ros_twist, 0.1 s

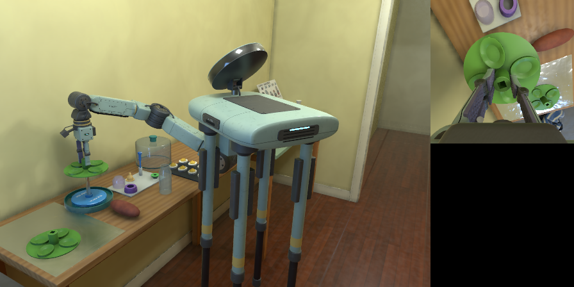R 408 550 196, 0 0 -100, -99 -17 0, 30. Base. Camera -1044 748 755, 83 -46 -33, -48 -88 3

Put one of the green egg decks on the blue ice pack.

twist: {linear: {x: 0.002, y: 0.006, z: -0.061}, angular: {x: 0.00, y: 0.00, z: 0.00}}
gripper: {position: 0.021}
cmd_vel: {linear: {x: 0.000, y: 0.000}, angular: {z: 0.00}}
